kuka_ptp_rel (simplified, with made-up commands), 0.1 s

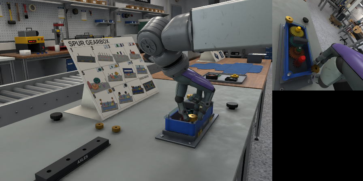R joints -12 84 162 -31 -104 120, 652 30 925, 0 1 -100, -34 -94 -1, 20, tips 13 29 122, 24 63 123, 6 64 123, -8 29 65, -17 31 56. Torso joints 692. Base. Camera 304 483 1137, 77 -59 -25, -62 -79 -2

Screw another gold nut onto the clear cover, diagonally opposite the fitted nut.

PTP_REL {A1 -0.23, A2 -0.16, A3 -22.1, A4 -1.58, A5 6.61, A6 -8.87}
GRIP(20.3)
SET_thumb({thumb_x -0.2, thumb_y -1.7, thumb_z 0.6})
SET_index({index_x 0.3, index_y 2.1, index_z 0.3})
SET_middle({middle_x 0.0, middle_y 1.4, middle_z 0.3})
